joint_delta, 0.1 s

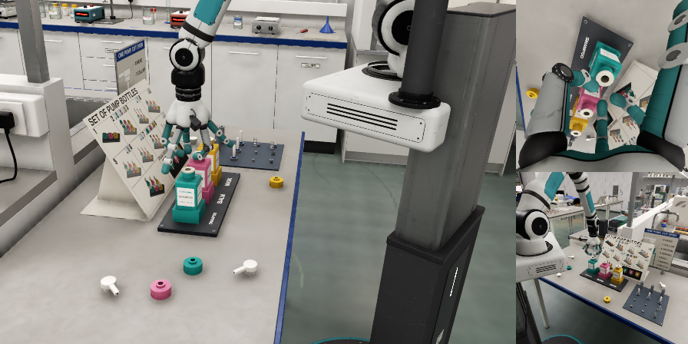R joints -34 37 116 -1 27 33, 445 264 170, 1 0 -100, 100 3 1, 25, tips 0 -21 133, 112 -37 129, 12 16 132, -12 17 132, -111 -36 131. Torso joints 869. Base. Camera -357 1007 633, 56 -71 -42, -77 -63 4

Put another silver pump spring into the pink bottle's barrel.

R553471525500506452501t500500500i500500500m500500500r500499500l497499497 B500500500
